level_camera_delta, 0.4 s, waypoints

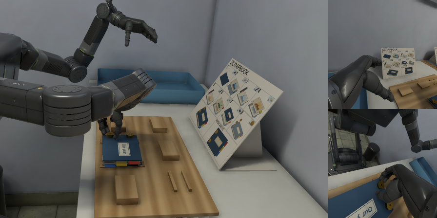R -129 473 973, 0 100 1, -75 -1 66, 33, tips 15 23 124, 23 71 125, 6 70 125, -10 40 66, -21 39 60. L -72 229 1351, 33 66 -68, -94 28 -18, 96, tips 15 12 123, 21 -106 124, 4 -106 125, -13 -107 122, -28 -104 102. Base. Camera 521, 3 36 93, 100 -10 0

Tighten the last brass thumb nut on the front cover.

R501500501500425499486t500508500i500495500m500495500r500500500l500500500 L499500501500500500500
